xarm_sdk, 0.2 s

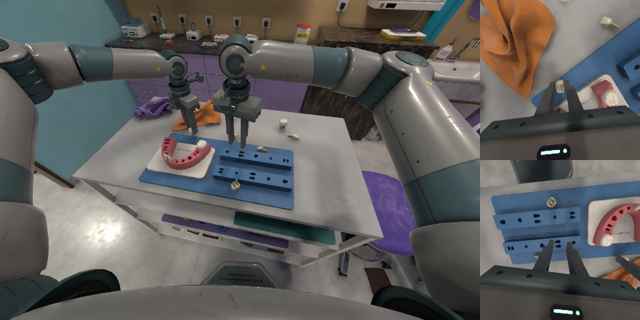R 532 32 127, 1 0 -100, 38 92 1, 33. L 677 239 55, 0 -1 -100, -62 -78 0, 25. Base. Camera 133 5 515, 63 3 -77, 5 -100 0
right.set_servo_cartesian([532.0, 32.2, 126.9, 179.7, 0.2, 157.4])
right.set_gripper_position(221)
left.set_servo_cartesian([677.0, 239.2, 54.9, 179.7, -0.3, -38.6])
left.set_gripper_position(168)
base.move(0.0, 0.0, 0.0)

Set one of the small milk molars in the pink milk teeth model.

right.set_servo_cartesian([556.9, -2.7, 116.9, 179.7, 0.2, 144.4])
left.set_servo_cartesian([654.7, 231.1, 88.5, 180.0, 0.0, -37.1])
left.set_gripper_position(0)
